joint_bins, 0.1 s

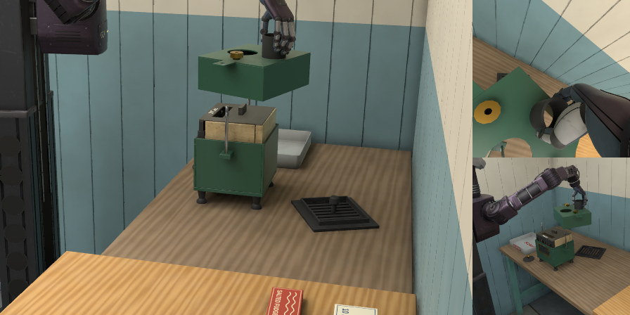R joints 129 41 -132 75 105 -76 55, 564 -290 432, -30 15 -94, 80 -50 -33, 50, tips 16 20 104, 19 82 105, 3 82 105, -11 72 102, -22 72 93. Torso joints 713. Base. Camera 516 -1966 683, -1 95 -30, 100 2 3

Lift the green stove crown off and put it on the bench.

124 130 127 120 127 128 127 111 128 128 128 128 128 128 128 128 128 128 128 128 128 128 128 128 128 128 128
